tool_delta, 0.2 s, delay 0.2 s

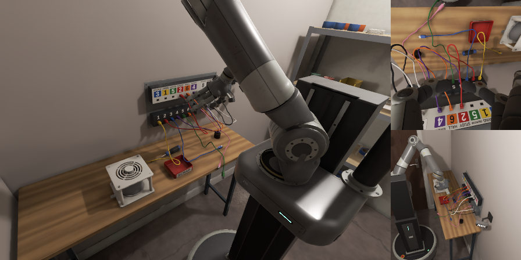R 95 421 864, -34 91 24, -83 -17 -54, 22, tips 0 -24 158, 30 125 157, 0 22 160, -30 125 157. Base. Camera 1562, 4 55 84, 100 -7 0

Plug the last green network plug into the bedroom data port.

R597475512486501507499t500500500i500500500m500500500r500500500 B500500500
